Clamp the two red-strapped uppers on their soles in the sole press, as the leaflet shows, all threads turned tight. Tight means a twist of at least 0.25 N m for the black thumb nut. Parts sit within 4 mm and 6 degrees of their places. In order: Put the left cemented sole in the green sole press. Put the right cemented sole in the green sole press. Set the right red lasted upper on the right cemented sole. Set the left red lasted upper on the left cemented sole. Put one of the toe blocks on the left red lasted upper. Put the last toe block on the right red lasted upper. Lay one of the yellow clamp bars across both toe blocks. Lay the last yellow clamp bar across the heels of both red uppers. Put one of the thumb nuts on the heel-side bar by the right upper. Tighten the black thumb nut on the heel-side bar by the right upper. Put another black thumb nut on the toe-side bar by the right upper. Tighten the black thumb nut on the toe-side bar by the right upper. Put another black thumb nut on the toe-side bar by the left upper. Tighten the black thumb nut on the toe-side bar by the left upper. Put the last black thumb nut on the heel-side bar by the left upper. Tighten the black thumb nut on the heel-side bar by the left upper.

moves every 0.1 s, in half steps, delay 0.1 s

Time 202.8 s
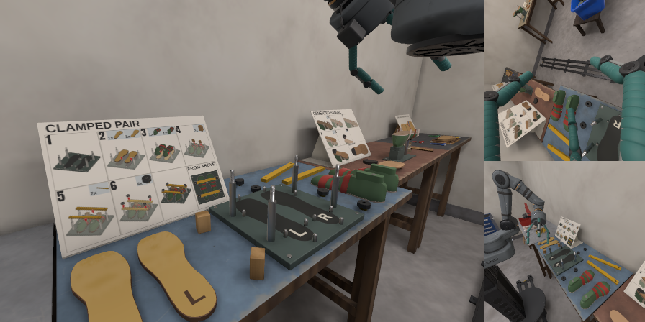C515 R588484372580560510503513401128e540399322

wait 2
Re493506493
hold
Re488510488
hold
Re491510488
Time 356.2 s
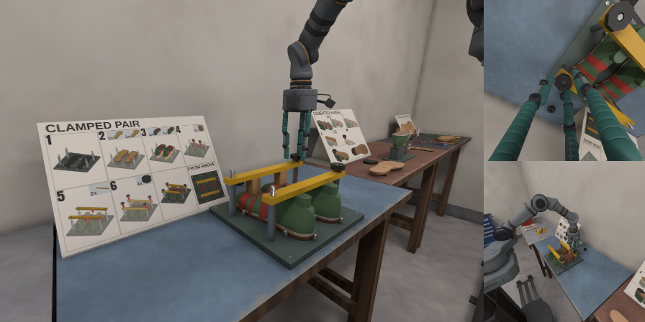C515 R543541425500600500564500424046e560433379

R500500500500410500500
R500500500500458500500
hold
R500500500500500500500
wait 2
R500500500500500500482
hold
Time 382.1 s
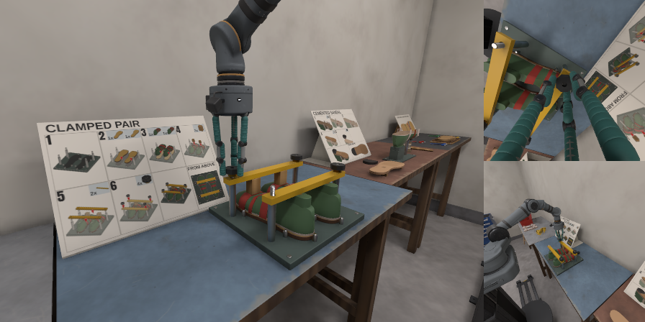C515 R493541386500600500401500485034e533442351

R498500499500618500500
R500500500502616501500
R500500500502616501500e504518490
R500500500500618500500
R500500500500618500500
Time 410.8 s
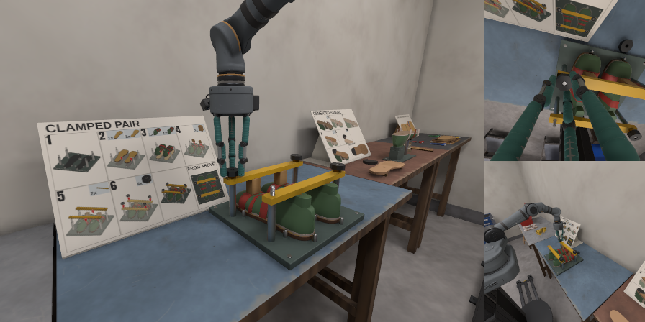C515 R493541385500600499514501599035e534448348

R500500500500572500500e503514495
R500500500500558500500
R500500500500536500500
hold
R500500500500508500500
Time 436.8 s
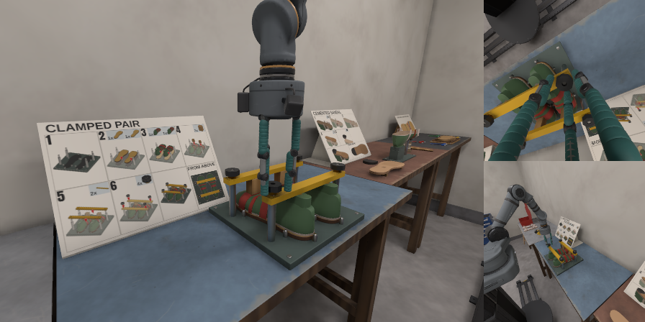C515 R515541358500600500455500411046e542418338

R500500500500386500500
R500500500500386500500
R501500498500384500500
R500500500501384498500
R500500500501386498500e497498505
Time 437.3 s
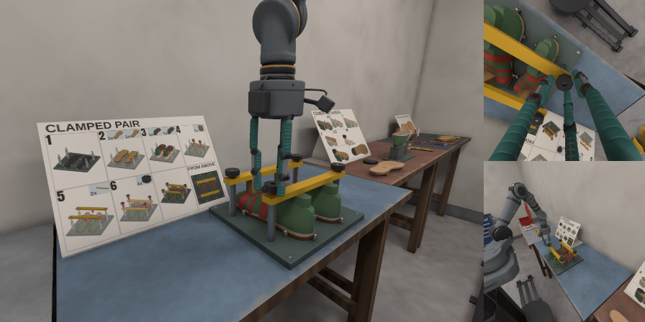C515 R515540358500600500559500419046e540416341

R500500500498386499500
R500500500498386499500
R499500502500384500500
R500500500500384500500
R501500498500394500500
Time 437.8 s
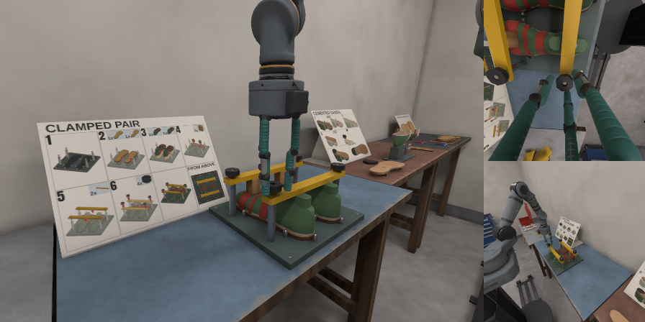C515 R515541358500600500599500515046e540415343

R500500500500434500500
hold
R500500500
hold
R500500500500500500482
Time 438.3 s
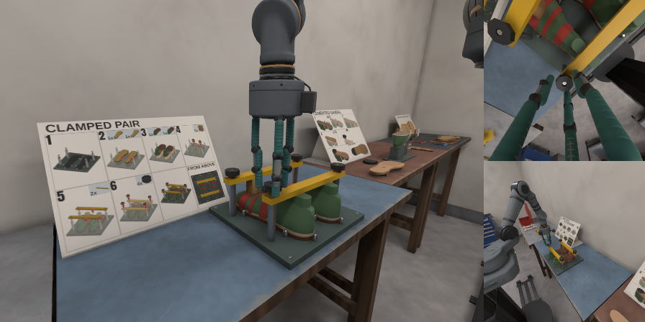C515 R515540358500600500585500552046e540415344

hold
R500500500
hold
hold
hold
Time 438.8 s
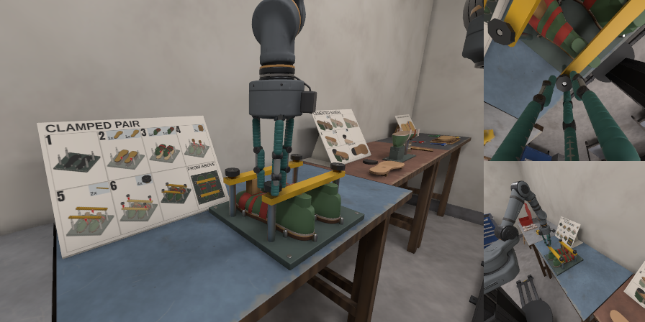C515 R515540358500600500585500553035e540415344

hold
hold
R501500498498508499500
R501500498500550500500e500502493
R501500498500592500500
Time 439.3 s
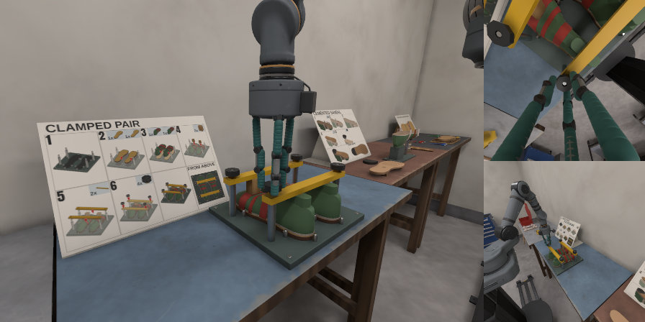C515 R515540358500600500592500539035e540415344

R501500498500610500500
R500500500500616500500e504506486
R500500500499616502500
R500500500499614502500
R500500500500614500500
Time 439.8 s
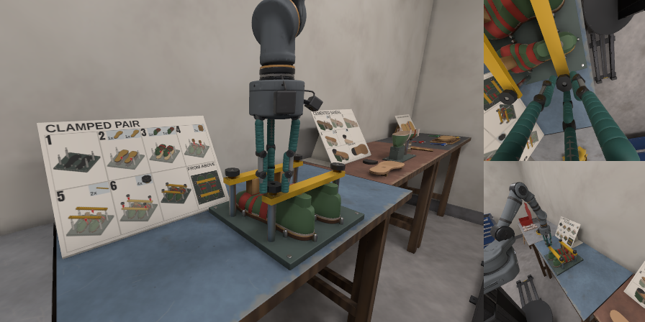C515 R515541358500600500578500438035e541416341

R500500500500616500500
R500500500499616502500
R500500500500616500500
R500500500500616500500
R500500500502614501500e508506484
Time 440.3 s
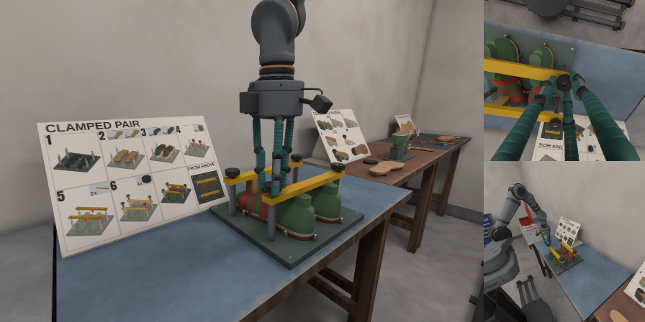C515 R515541358500600500480500402035e541418339

R499500502500614500500
R499500502500614500500
R499500502502614501500
R499500502502616501500
R499500502500616500500
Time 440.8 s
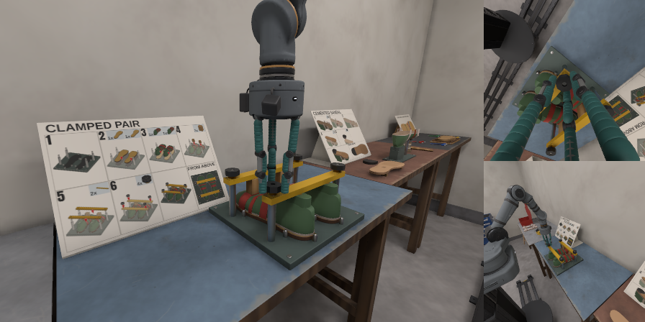C515 R515541358500600499404500472035e543419337

R501500503502614501500
R501500503502614501500
R501500503500616500500
R501500503501616498500
R502500501501614498500e506510487
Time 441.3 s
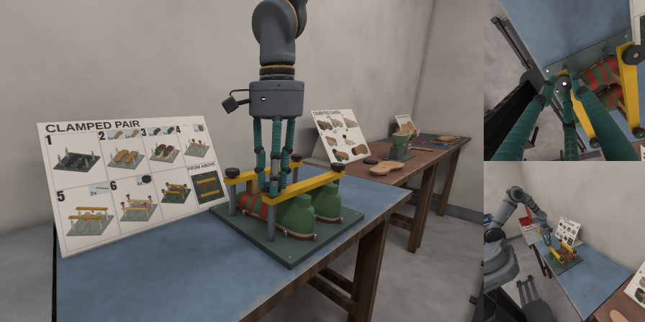C515 R515541358500600499431500572035e544421335

R502500501501614498500
R502500501501608498500
R502500501501568498500
hold
hold
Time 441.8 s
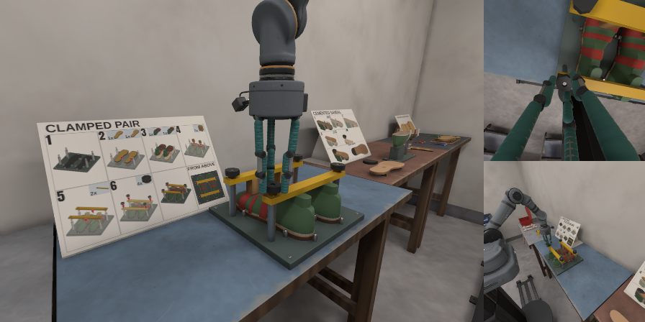C515 R515541358500600500497500600035e545422333

hold
R502500501500500500511
hold
hold
R501500498501498498500
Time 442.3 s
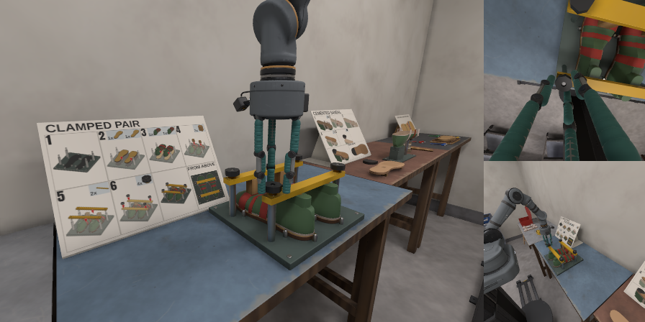C515 R515541358499600500498500600046e545422333

R499500497501472498500
R499500497500426500500
R500500500500396500500
R499500502500386500500
R500500500500386500500
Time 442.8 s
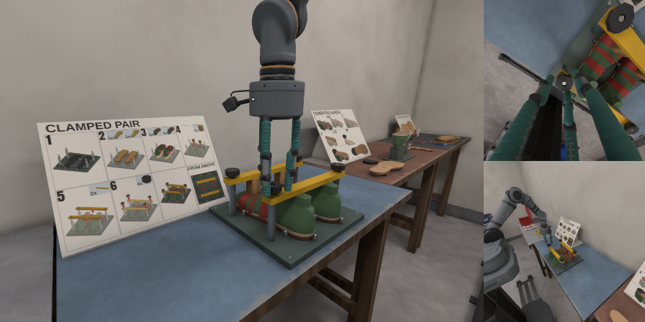C515 R515541358500600500435500576046e544421334

R500500500500386500500
R500498500498386499500e497500505
R500498500498384499500
R500500500500384500500
R502500501500386500500
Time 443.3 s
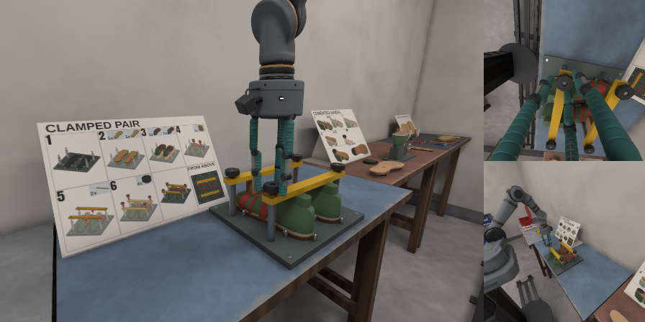C515 R515541358500600500403500477046e543420336

R500500500500386500500
R500500500500386500500
R500500500500386500500
R500500500498384499500
R500500500498384499500
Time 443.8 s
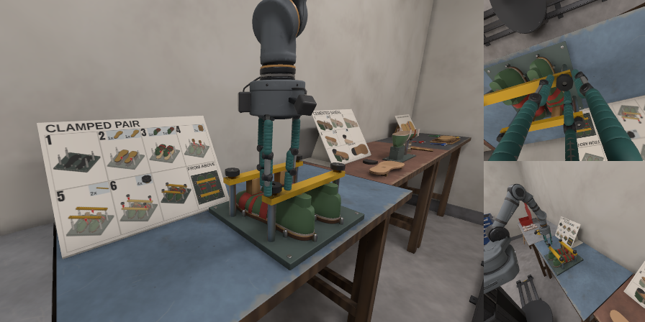C515 R515540358500600500476500403046e541417338

R500500500500386500500
R500500500500386500500e500498504
R500500500500386500500
R500500500500386500500
R500500500500384500500
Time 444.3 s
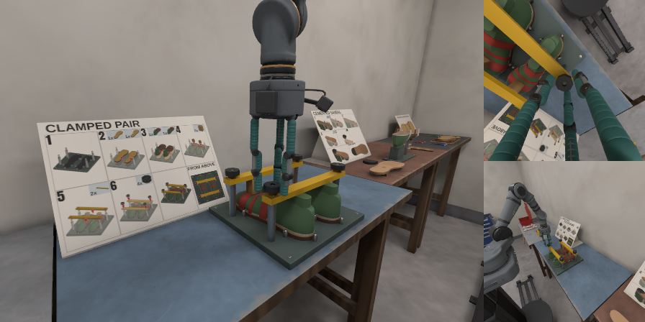C515 R515540358500600500574500433046e541416341

R500500500498384499500
R500500500501386498500
R500500500500386500500
R500500500500386500500
R499500502500412500500
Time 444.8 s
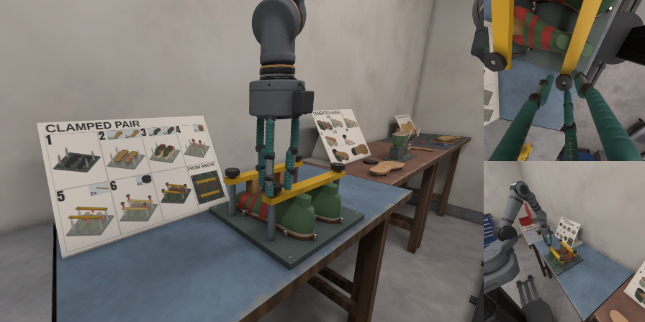C515 R515540358500600500594500535046e540415344

R500500500500456500500
hold
hold
hold
R500500500498502499482
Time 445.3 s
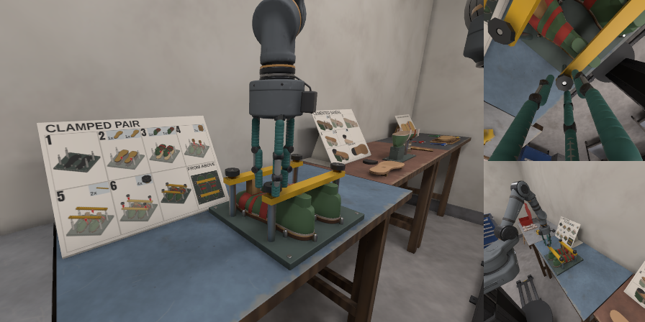C515 R515540358500600500585500553046e540415344

hold
R500500500500500500500
hold
hold
hold
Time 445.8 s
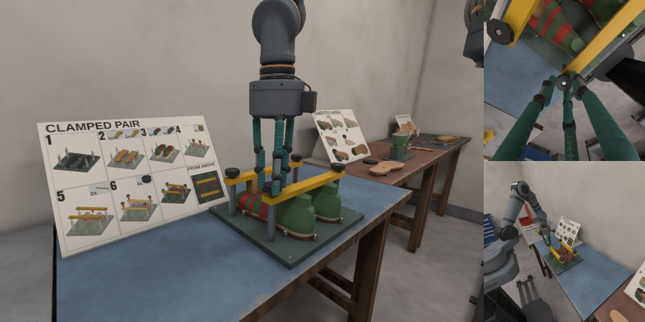C515 R515540358500600500585500552035e540415344

hold
hold
R500500500500526500500
R500500500500572500500e503504488
R500500500500604500500
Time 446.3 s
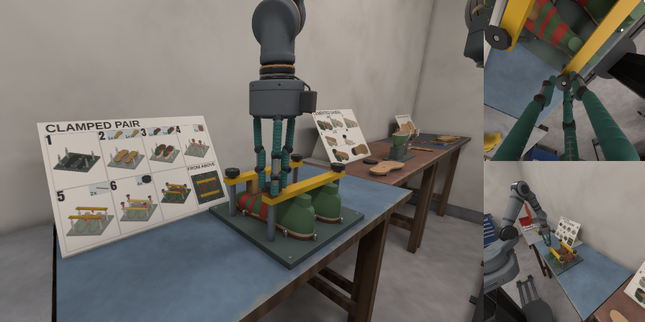C515 R515540358500600500596500530035e540415343

R500500500500614500500
R499500502500616500500
R499500502500616500500
R499500502500616500500
R499500502500614500500
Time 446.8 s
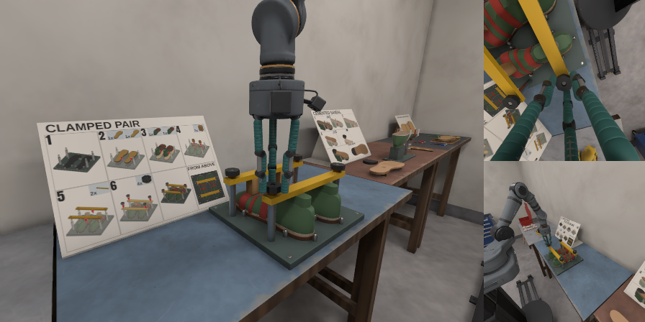C515 R515541358500600500570500429035e541416341

R499500502500614500500
R501500503500614500500
R501500503500616500500e508506486
R501500503500616500500
R502500501500616500500
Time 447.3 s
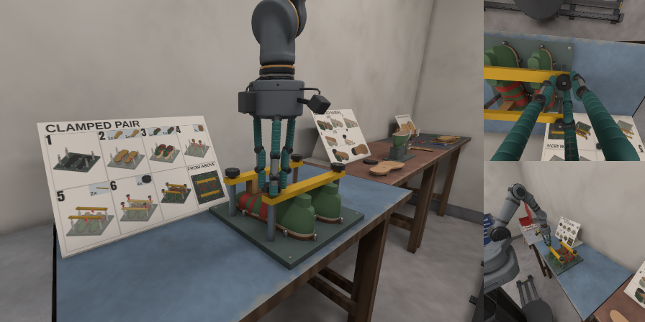C515 R515541358500600500470500405035e542418338

R502500501500614500500
R502500501500614500500
R502500501500616500500
R502500501500616500500
R502500501500614500500
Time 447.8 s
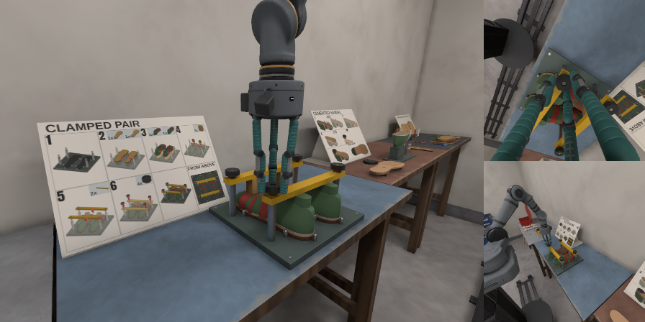C515 R515541358500600500401500483035e543419336

R502500501500614500500
R502500501500616500500
R502500501500616500500e506510490
R503500499500616500500
R503500499500614500500
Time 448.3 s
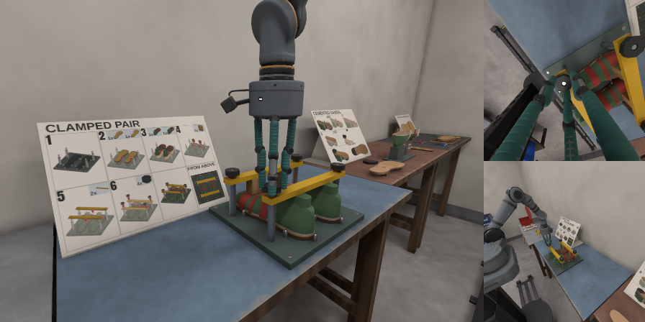C515 R515541358500600500439500580035e544421334

R501500498500614500500
R500500500500590500500
R500500500500544500500
hold
hold
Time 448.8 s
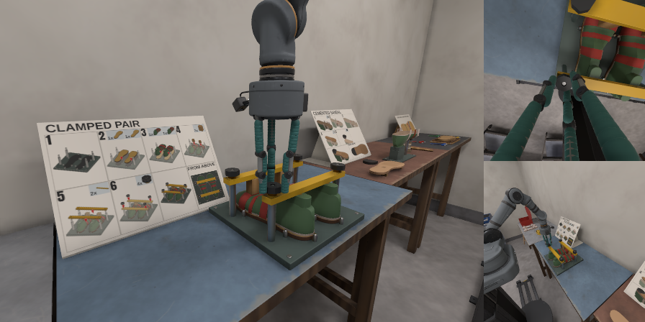C515 R515541358500600500498500600035e545422333

R500500500500498500511
hold
R500500500500500500500
hold
R500500500500492500500
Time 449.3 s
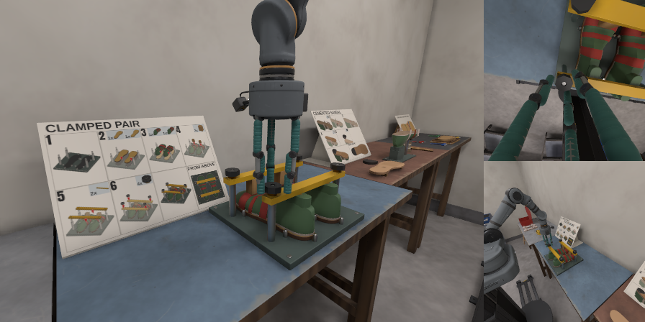C515 R515541358500600500497500600046e545422333

R500500500500450500500
R500500500500406500500
R500500500500386500500
R500500500500384500500e499498502
R500500500500382500500
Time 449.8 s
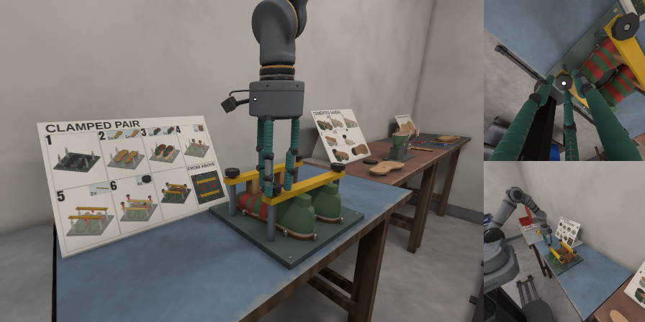C515 R515541358500600500426500567046e544421334

R501498498500382500500
R500500500500384500500
R499500502498384499500
R500500500498382499500
R500500500500382500500
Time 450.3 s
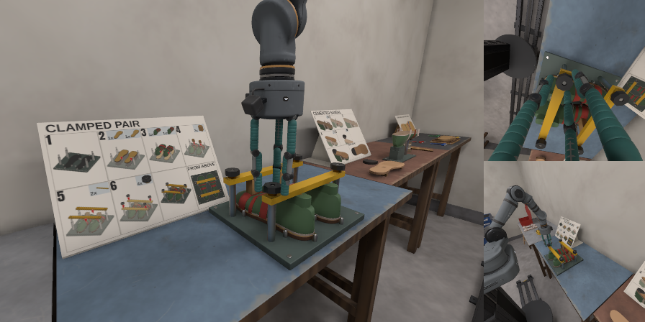C515 R515541358500600500407500463046e542419336

R500500500500384500500
R500500500500384500500
R500500500498382499500e499498506
R500500500498382499500
R500500500500384500500
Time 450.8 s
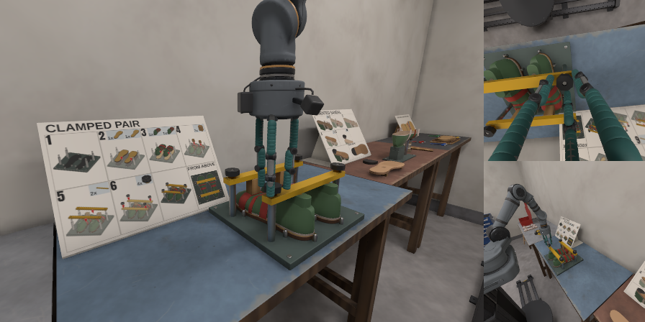C515 R515541358500600500492500400046e542418338

R500500500500384500500
R500500500500382500500
R500500500500382500500
R501500498498384499500
R500500500498392499500
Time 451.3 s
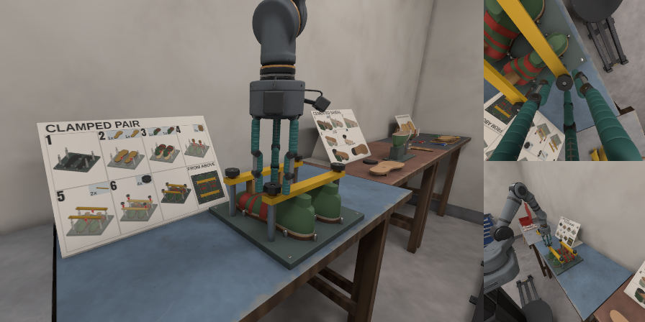C515 R515540358500600500586500449046e540416341

R499500502500432500500
R500500500500476500500
hold
hold
R499500502500500500482
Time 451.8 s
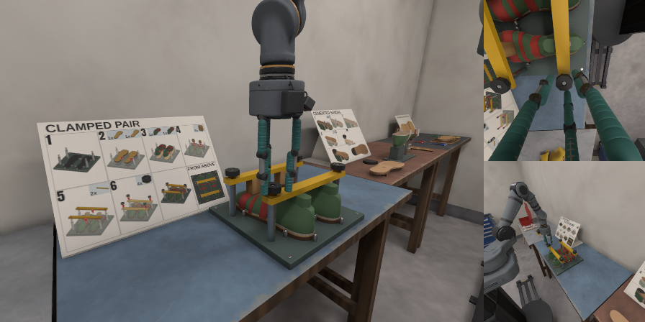C515 R515541358500600500597500477046e540416342

hold
hold
hold
hold
hold
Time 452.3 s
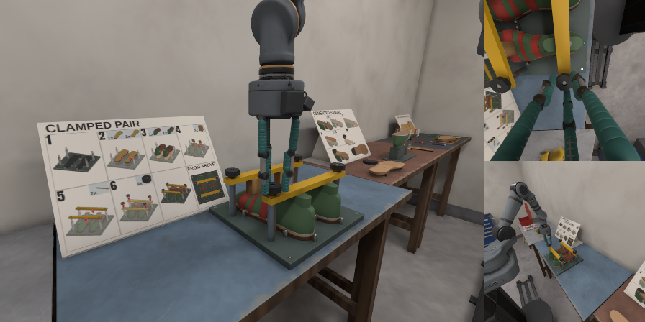C515 R515541358500600500597500477035e540416342

hold
hold
R502500501500510500500
R502500501500550500500
R502500501500594500500
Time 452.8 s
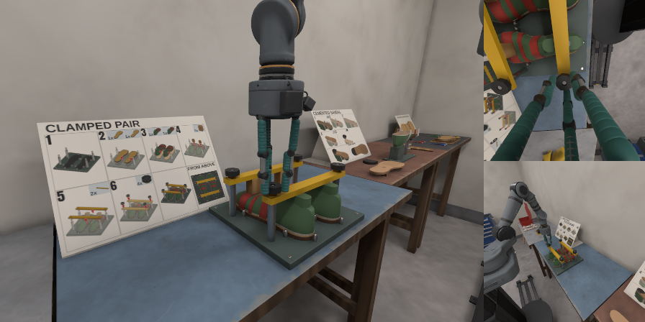C515 R515541358500600500593500462035e540416342

R502500501500614500500e507504485
R502500501500618500500
R502500501500618500500
R502500501500618500500
R502500501500618500500
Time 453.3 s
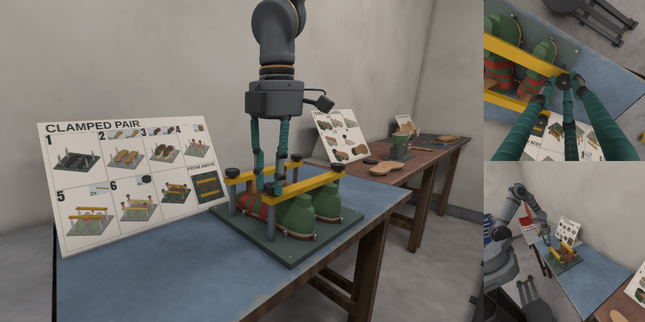C515 R515541358500600500508500400035e541417339

R503500499500618500500
R503500499500618500500
R501500498500618500500e507510485
R500500500500618500500
R500500500500618500500
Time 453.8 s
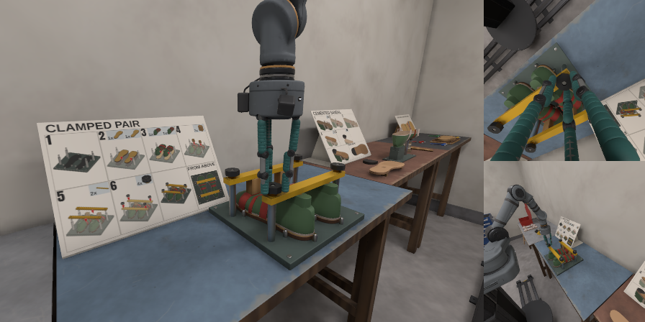C515 R515541358500600500414500449035e543419337

R500500500500618500500
R500500500500618500500
R500500500500616500500
R500500500500616500500
R500500500500618500500
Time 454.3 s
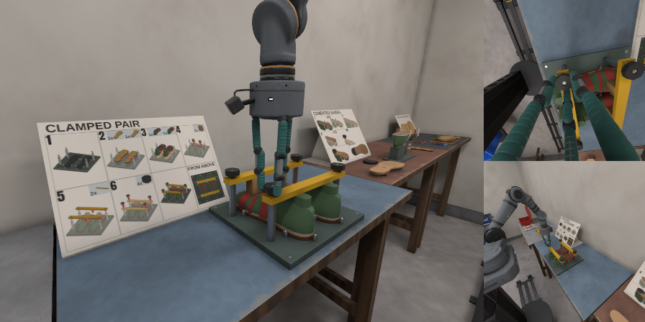C515 R515541358500600500416500554035e544421335

R500500500500616500500
R499500502500604500500
R499500502500588500500
R499500502500572500500
R499500502500558500500e504510493
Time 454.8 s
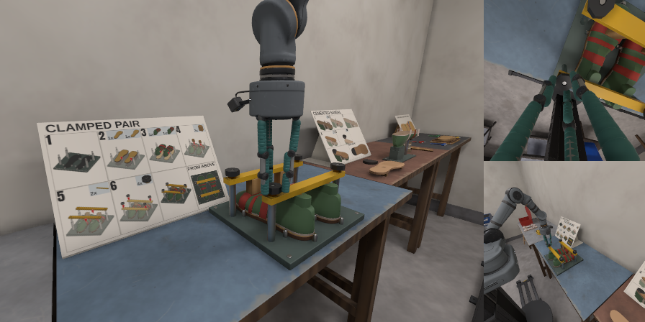C515 R515541358500600500490500599035e544422334

R499500502500536500500
hold
hold
R499500502500506500513
hold
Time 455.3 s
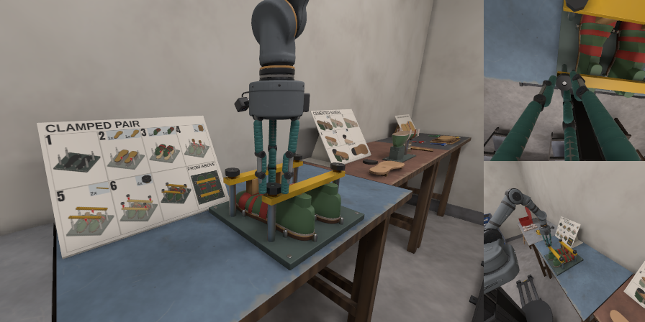C515 R515541358500600499505501600036e545423333

hold
hold
hold
hold
hold
R500484500500500500532
